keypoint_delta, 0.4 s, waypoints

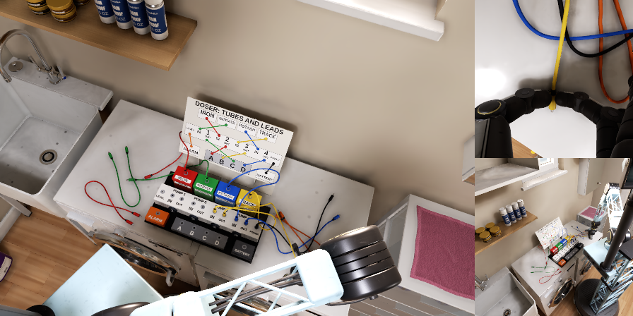R 308 1394 274, 4 98 18, 91 -11 40, 3, tips 0 -15 157, 30 116 164, 0 11 159, -30 116 164. Base. Camera 1401, 4 88 48, 100 -5 0

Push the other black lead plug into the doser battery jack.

R500495500504500502496501498t500514492i500487508m500479487r500488508 B500500500
